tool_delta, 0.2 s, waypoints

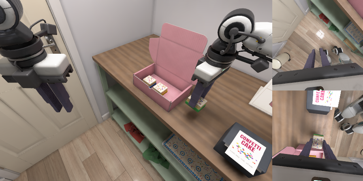R 226 361 300, 0 100 -1, -79 0 -61, 44. L -219 306 228, 0 100 0, 100 0 0, 22. Base. Head 0 46. Camera 1343, 0 72 70, 100 0 0

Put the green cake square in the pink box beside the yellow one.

R433501499500499496498 L500500499500500500500 B500500500
